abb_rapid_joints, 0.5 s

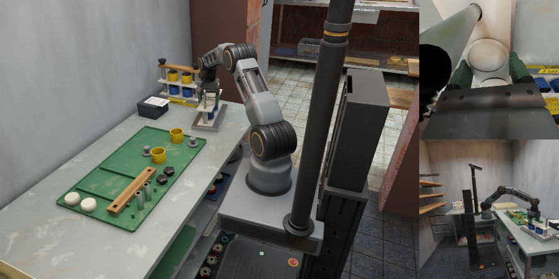R joints 49 47 69 -1 64 -145, 436 -431 916, -1 -1 -100, 99 12 -1, 71. Torso joints 466. Base. Camera -45 834 1575, 30 -78 -55, -94 -34 -2
MoveAbsJ [48.7,46.8,69.0,-0.5,64.1,-145.2], vmax, fine, tool0;
g_MoveTo 71.4;
Set_torso [465.6];
Set_base [0.0,0.0,0.0];

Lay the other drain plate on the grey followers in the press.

MoveAbsJ [48.7,46.8,69.2,-0.6,63.9,-145.1], vmax, fine, tool0;
g_MoveTo 86.4;
Set_base [0.1,0.0,0.0];
